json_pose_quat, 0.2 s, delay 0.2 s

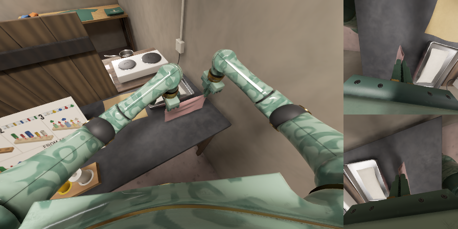R 550 -236 176, 13 6 -99, -93 -33 -14, 3. L 473 -26 176, 12 4 -99, 94 32 13, 3. Base. Head -6 55. Camera 123 -7 627, 57 -6 -82, -10 -99 0
{"right": {"position": [0.550, -0.236, 0.176], "rotation": [0.061, -0.813, 0.577, -0.036], "gripper": 0.003}, "left": {"position": [0.473, -0.026, 0.176], "rotation": [0.035, 0.581, 0.811, 0.052], "gripper": 0.003}, "base": [0.000, 0.000, 0.000], "head": [-0.101, 0.964]}

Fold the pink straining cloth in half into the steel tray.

{"right": {"gripper": 0.006}, "left": {"rotation": [0.035, 0.581, 0.811, 0.053], "gripper": 0.005}}
